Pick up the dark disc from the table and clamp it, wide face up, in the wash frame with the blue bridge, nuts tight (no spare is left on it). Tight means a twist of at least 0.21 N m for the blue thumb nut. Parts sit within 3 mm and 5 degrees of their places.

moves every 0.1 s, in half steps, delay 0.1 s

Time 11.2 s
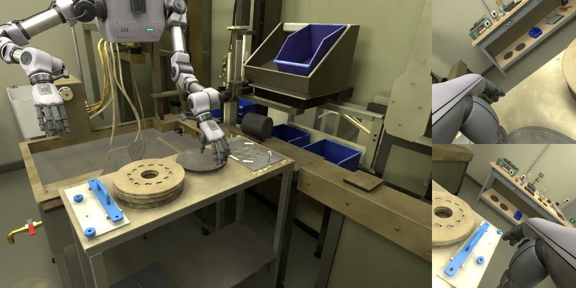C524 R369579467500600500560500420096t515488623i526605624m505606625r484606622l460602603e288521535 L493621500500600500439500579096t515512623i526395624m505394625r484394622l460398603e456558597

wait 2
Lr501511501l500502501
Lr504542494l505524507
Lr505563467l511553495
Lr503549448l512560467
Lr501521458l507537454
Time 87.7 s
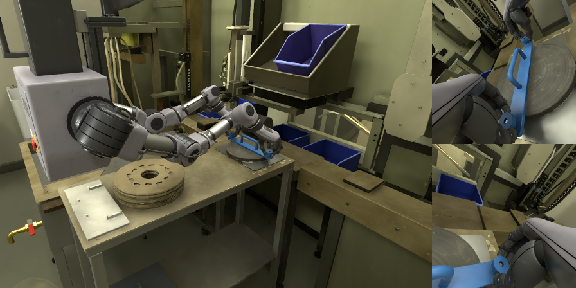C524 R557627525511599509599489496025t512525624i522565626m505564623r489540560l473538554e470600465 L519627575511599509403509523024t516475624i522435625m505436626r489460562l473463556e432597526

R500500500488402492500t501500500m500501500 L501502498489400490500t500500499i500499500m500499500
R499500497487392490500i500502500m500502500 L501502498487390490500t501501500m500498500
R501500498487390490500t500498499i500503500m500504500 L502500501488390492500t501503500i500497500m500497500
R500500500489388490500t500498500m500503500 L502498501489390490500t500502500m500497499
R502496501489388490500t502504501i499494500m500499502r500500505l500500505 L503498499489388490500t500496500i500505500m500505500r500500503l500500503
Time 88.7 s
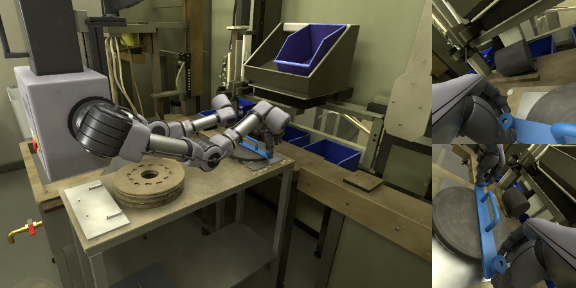C524 R558627525512599509501491600025t515525625i522566626m505564626r489540566l473538560e489597453 L519627576512599508480511403024t515475624i522436626m505435626r489460566l473463559e440598506

Rt501505499i500495499m500498499 Lt502482495i499509497m500509496l500500497
Rt501512497i499492498m500495497r500500498l500500498 Lr500500497
Rt502518495i499489497m500492496r500500497 Lr500500497l500500498
Rt502518495i499489497m500491496l500500497 Li499509498l500500498
R500500500r500500497 Lr500500497l500500498
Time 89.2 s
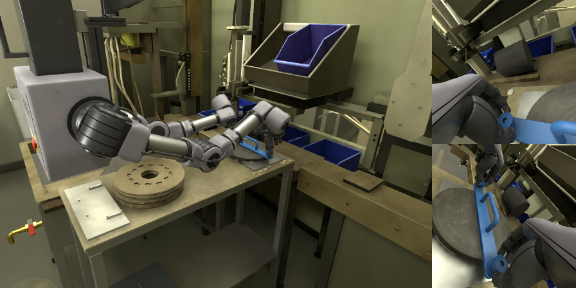C524 R557627525511599509503491600022t515527624i522566626m505563625r489540563l473538558e489597453 L519627576511599509479511403022t515473624i522436625m505436625r489460561l473463556e439598506

Rr500500497l500500498 L498498499
Rl500500498 Lr500499497l500499498
Rr500500497l500500498
hold
Rr500501497l500501498 Lr500499498l500499498
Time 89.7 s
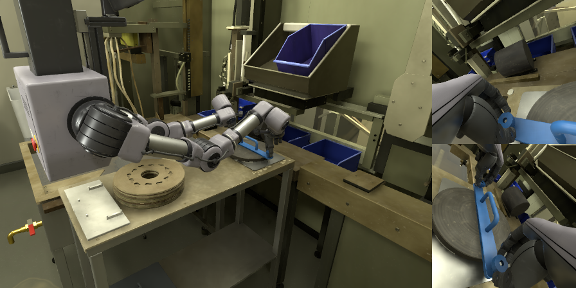C524 R557627525511599509503491600022t514527624i522565626m505563625r489540559l473538554e489597453 L519627576511599509479511403022t515473624i522436626m505435625r488459557l473462553e439598506

R498500499500508500500 L498498499500508500500
R500500500505544504500 L498498499505546504500
R500502500509584509500i499489497r500501499l500501498 L498500499509584509500
R497502501511606510500 L498500499511604510500i499510497m500508497r500499500l500499500
R499500502512612508500 L498498499512612508500
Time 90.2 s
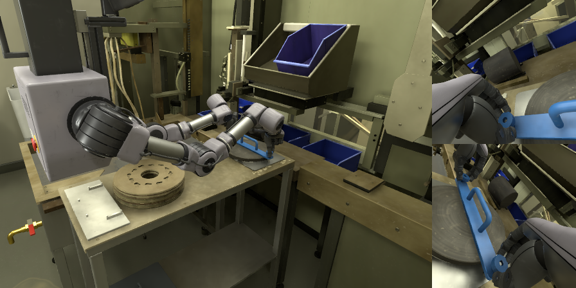C524 R558627525510599508542488590022t514527624i522565626m505562625r488542556l472539552e479605456 L519627575511599508442513420022t516472624i522436626m505435625r488458556l472461551e435605508

R499500502512612508500 L497498501512612508500
R501502503512610508500 L497498501514612509500
R500500504512612508500 L499498502514612509500
R500500504510602507500t502513497i499492498m500495498r500501500l500501500 L499498502510602507500t500488497i499508498m500507498
R501500503505560503500t501505499i500498499m500499499r500501500 L499498502505560504500t500496499i500502499m500502499
